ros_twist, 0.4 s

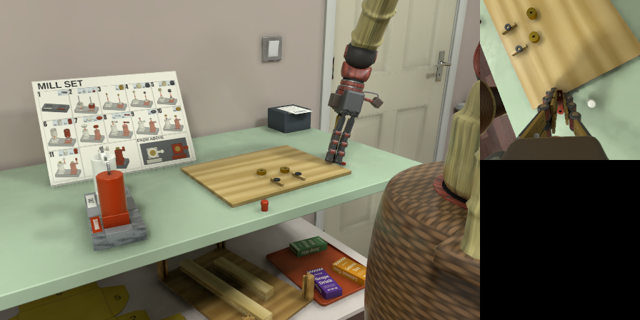R 531 -212 891, 1 29 -96, 86 -49 -14, 11. Camera -176 615 1253, 77 -55 -33, -59 -81 -2

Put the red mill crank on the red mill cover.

twist: {linear: {x: 0.000, y: 0.001, z: 0.032}, angular: {x: -0.01, y: -0.03, z: 0.06}}
gripper: {position: 0.008}
